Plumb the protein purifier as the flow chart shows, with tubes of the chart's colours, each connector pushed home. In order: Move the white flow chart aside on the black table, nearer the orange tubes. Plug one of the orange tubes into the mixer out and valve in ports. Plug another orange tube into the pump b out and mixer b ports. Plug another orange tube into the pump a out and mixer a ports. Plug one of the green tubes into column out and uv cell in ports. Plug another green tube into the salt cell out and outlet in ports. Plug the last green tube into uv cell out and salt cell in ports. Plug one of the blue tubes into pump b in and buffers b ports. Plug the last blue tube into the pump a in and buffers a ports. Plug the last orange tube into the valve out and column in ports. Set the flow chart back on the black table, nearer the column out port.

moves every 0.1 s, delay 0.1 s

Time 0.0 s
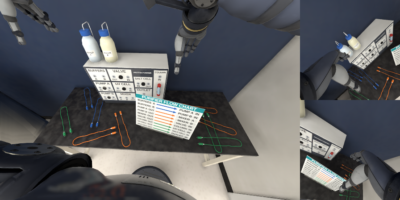C551 R526550334500600500524500597096t515488623i521606624m504606625r487607622l472604602e596516285 L408531345500600500476500403096t515512623i521394624m504394625r487393622l472396602e372522259 E514551

hold
B501500505
B505500518
L499500500 B510500536
B515501551
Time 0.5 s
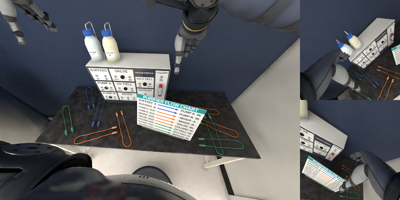C551 R526550334500600500524500597096t515488623i521606624m504606625r487607622l472604602e596516285 L408531345500600500476500403096t515512623i521394624m504394625r487393622l472396602e371522260 E514551

R497501503 L497502502 B518501562
B520501567
R498500501 B519501567
B518501562
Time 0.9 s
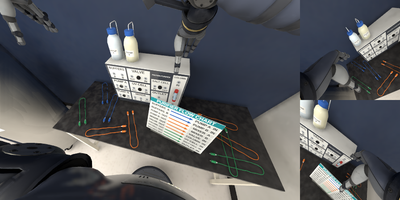C551 R526550334500600499524501597096t515488623i521606624m504606625r487607622l472604602e596516284 L407532345500600500476500403096t515512623i521394624m504394625r487393622l472396602e372523258 E514551

B515501553
B511501538
B506500521
R502499498 L502499499
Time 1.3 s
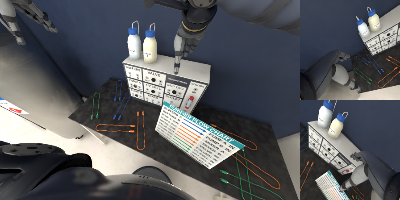C551 R526550334500600499524501597096t515488623i521606624m504606625r487607622l472604602e596516284 L407532345501600500476500403096t515512623i521394624m504394625r487393622l472396602e372523258 E514551

R503499498 L503499499
L503498499
hold
hold
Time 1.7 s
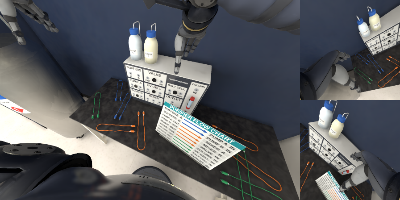C551 R526550334500600500524500597096t515488623i521606624m504606625r487607622l472604602e596516285 L408531345500600500476500403096t515512623i521394624m504394625r487393622l472396602e372522259 E514551

R499501501
hold
hold
hold
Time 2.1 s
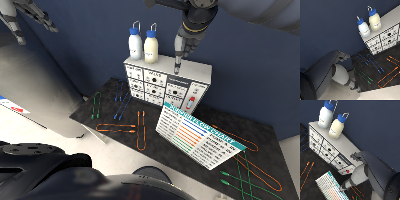C551 R526550334500600500524500597096t515488623i521606624m504606625r487607622l472604602e596516284 L408531345500600500476500403096t515512623i521394624m504394625r487393622l472396602e372522259 E514551

E498500
E482500
E453501
E419502
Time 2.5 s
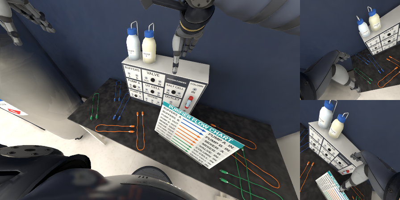C551 R519550335500600500518500598096t515488623i521606624m504606625r487607622l472604602e592516291 L400531338500600500483500401096t515512623i521394624m504394625r487393622l472396602e370522250 E510551

E392502
E380502
E386502
E410502
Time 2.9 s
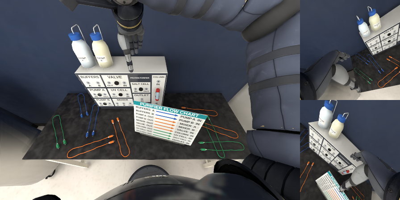C552 R469550332500600500471500596096t515488623i521606624m504606625r487607622l472604602e555516326 L362531281500600500529500404096t515512623i521394624m504394625r487393622l472396602e376522189 E483551

E445501
hold
hold
hold
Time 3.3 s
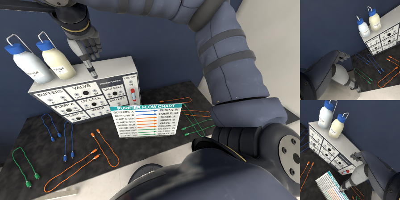C552 R451550324500600500453500588096t515488623i521606624m504606625r487607622l472604602e536516334 L355531254500600500547500412096t515512623i521394624m504394625r487393622l472396602e386522166 E473551

hold
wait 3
Li499500500m500508500r500503501
Li497500500m500530494r500525500l501510505
Li495500500m501553474r501555484l504540505
